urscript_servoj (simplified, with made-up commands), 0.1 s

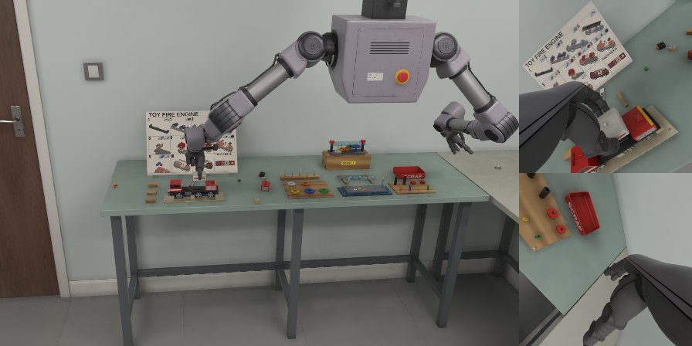R joints -26 41 110 0 -66 6, 321 -551 192, -23 -61 -76, 95 2 -30, 96, tips 15 -12 123, 26 105 124, 5 106 125, -16 106 122, -40 102 103. L joints -24 53 86 60 -28 -9, 349 582 112, 0 -1 -100, -100 2 0, 45, tips 15 -16 124, 23 -76 126, 5 -76 125, -12 -42 57, -28 -40 51. Torso joints 646. Base. Camera -1591 605 934, 91 -13 -39, -13 -99 2
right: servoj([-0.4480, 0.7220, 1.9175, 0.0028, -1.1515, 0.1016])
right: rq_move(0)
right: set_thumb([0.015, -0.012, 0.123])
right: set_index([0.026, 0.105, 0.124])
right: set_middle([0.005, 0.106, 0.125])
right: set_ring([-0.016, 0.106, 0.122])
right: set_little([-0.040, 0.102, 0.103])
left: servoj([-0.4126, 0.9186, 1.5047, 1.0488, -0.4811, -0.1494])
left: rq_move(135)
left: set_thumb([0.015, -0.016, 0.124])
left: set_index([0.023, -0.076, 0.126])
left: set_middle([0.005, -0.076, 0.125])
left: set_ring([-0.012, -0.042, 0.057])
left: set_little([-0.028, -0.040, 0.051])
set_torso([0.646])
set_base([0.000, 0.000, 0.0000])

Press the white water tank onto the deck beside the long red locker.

right: servoj([-0.4466, 0.7187, 1.9175, 0.0001, -1.1527, 0.0993])
left: servoj([-0.3969, 0.9008, 1.4683, 1.0709, -0.4770, -0.1929])
left: rq_move(174)
left: set_thumb([0.016, -0.029, 0.123])
left: set_index([0.022, -0.069, 0.125])
left: set_middle([0.005, -0.068, 0.123])
left: set_ring([-0.011, -0.041, 0.057])
left: set_little([-0.027, -0.040, 0.051])
